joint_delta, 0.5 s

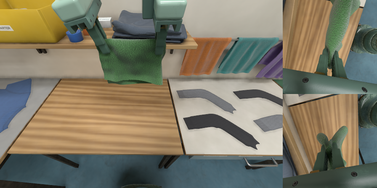R joints 123 19 -82 95 -118 127 122, 435 -47 495, 18 0 -98, -98 -4 -18, 11. L joints 127 36 -87 104 -100 106 -51, 438 98 496, 18 -23 -96, -98 -3 -18, 10. Torso joints 349. Base. Head 0 48. Camera 141 0 634, 67 0 -74, 0 -100 0

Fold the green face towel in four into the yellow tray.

R479498484479509477492496 L475492489477497492483496 T550 B500500500
